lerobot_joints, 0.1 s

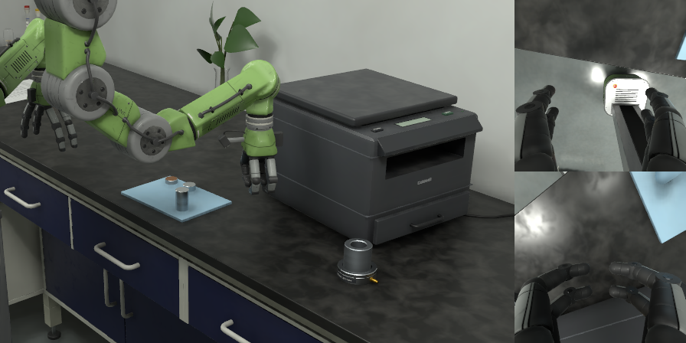R joints 11 -2 38 71 128 138 64, 501 -280 911, 0 0 -100, 61 80 0, 24, tips 18 -20 131, 18 20 130, -18 20 131, -18 -20 131. L joints 16 -38 60 90 120 147 -166, 360 278 940, 0 0 -100, 0 -100 0, 126, tips 18 74 147, 18 -74 147, -18 -74 147, -18 74 147. Torso joints 799. Base. Camera -860 -1364 1630, 73 58 -36, 63 -78 2
{"right_j1.pos": 10.9, "right_j2.pos": -1.5, "right_j3.pos": 38.2, "right_j4.pos": 71.3, "right_j5.pos": 127.5, "right_j6.pos": 137.6, "right_j7.pos": 64.1, "right_grip.pos": 19, "right_thumb_x.pos": 18.0, "right_thumb_y.pos": -20.1, "right_thumb_z.pos": 130.6, "right_index_x.pos": 18.4, "right_index_y.pos": 19.7, "right_index_z.pos": 130.4, "right_middle_x.pos": -18.4, "right_middle_y.pos": 20.2, "right_middle_z.pos": 130.6, "right_ring_x.pos": -18.4, "right_ring_y.pos": -19.6, "right_ring_z.pos": 130.6, "left_j1.pos": 16.2, "left_j2.pos": -37.5, "left_j3.pos": 59.6, "left_j4.pos": 90.3, "left_j5.pos": 120.4, "left_j6.pos": 147.2, "left_j7.pos": -165.7, "left_grip.pos": 100, "left_thumb_x.pos": 18.4, "left_thumb_y.pos": 74.0, "left_thumb_z.pos": 146.6, "left_index_x.pos": 18.4, "left_index_y.pos": -74.1, "left_index_z.pos": 146.5, "left_middle_x.pos": -18.4, "left_middle_y.pos": -74.1, "left_middle_z.pos": 146.5, "left_ring_x.pos": -18.4, "left_ring_y.pos": 74.1, "left_ring_z.pos": 146.5, "t1.pos": 798.8, "forward.pos": 0.0, "left.pos": 0.0, "turn_left.pos": 0.0}

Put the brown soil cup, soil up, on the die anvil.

{"right_j1.pos": 3.8, "right_j2.pos": -0.1, "right_j3.pos": 35.8, "right_j4.pos": 72.7, "right_j5.pos": 127.4, "right_j6.pos": 138.4, "right_j7.pos": 75.8, "right_grip.pos": 19, "right_thumb_x.pos": 18.0, "right_thumb_y.pos": -20.2, "right_thumb_z.pos": 130.5, "right_index_x.pos": 18.4, "right_index_y.pos": 19.8, "right_index_z.pos": 130.3, "right_middle_x.pos": -18.4, "right_middle_y.pos": 19.6, "right_middle_z.pos": 130.4, "right_ring_x.pos": -18.4, "right_ring_y.pos": -19.5, "right_ring_z.pos": 130.7, "left_j1.pos": 16.2, "left_j2.pos": -37.5, "left_j3.pos": 59.6, "left_j4.pos": 90.3, "left_j5.pos": 120.5, "left_j6.pos": 147.2, "left_j7.pos": -165.8, "left_grip.pos": 100, "left_thumb_x.pos": 18.4, "left_thumb_y.pos": 74.0, "left_thumb_z.pos": 146.6, "left_index_x.pos": 18.4, "left_index_y.pos": -74.1, "left_index_z.pos": 146.5, "left_middle_x.pos": -18.4, "left_middle_y.pos": -74.1, "left_middle_z.pos": 146.5, "left_ring_x.pos": -18.4, "left_ring_y.pos": 74.1, "left_ring_z.pos": 146.5, "t1.pos": 798.8, "forward.pos": 0.1, "left.pos": 0.0, "turn_left.pos": 0.0}
